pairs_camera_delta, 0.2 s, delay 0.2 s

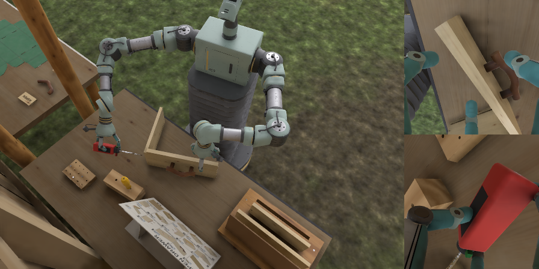R -488 77 1449, -14 90 40, 20 -37 91, 81, tips 0 -6 137, 60 44 147, -50 42 150. L 6 114 1331, -2 52 85, -21 83 -51, 89, tips 0 53 147, 45 -26 146, -45 -26 147. Base. Camera 2141, 2 -52 -86

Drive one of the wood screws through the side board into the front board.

R: position x=+3 y=+0 z=-1 rotation rx=+0.0 ry=+0.1 rz=+0.0 grip=-15 thumb thumb_x=+0 thumb_y=+29 thumb_z=-30 index index_x=-23 index_y=-27 index_z=+4 middle middle_x=+24 middle_y=-33 middle_z=-1 | L: position x=+0 y=+0 z=+0 grip=-1 thumb thumb_x=+0 thumb_y=+0 thumb_z=+0 index index_x=+0 index_y=+0 index_z=+0 middle middle_x=+0 middle_y=+0 middle_z=+0 | base forward=+0 left=+0 turn_left=+0.0
